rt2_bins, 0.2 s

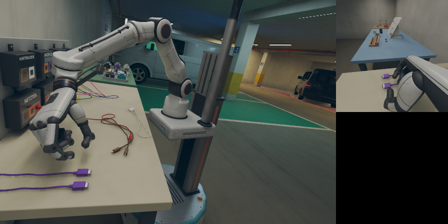R 616 401 903, -39 35 -85, 66 76 0, 22, tips 23 36 154, 24 97 156, 9 62 105, -14 57 94, -30 56 85. Base. Camera 652 869 1210, -50 -81 -31, -86 47 18

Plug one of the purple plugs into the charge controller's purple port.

0 122 138 114 128 128 126 214 128 128 128 128 128 128 128 128 128 128 128 128 128 128 128 128 128 128
